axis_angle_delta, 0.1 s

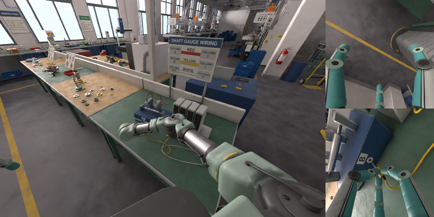R 657 -164 50, 48 -60 -64, -40 50 -77, 9, tips 0 -10 144, 11 5 146, -15 6 146. L 399 356 358, 0 0 -100, 0 -100 0, 142, tips 0 82 147, 71 -41 147, -71 -41 147. Base. Head -24 37. Camera 106 -34 656, 73 -33 -60, -41 -91 0

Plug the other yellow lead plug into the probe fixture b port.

right position: 0.7 -0.8 -0.1; rotation: -0.47 -0.21 -0.86 1.2; gripper: 0.0; thumb: 0.0 0.1 -0.1; index: -0.9 -0.1 -0.4; middle: 0.9 -0.2 -0.4
left position: 0.0 0.0 0.0
base: 0.0 0.0 0.0
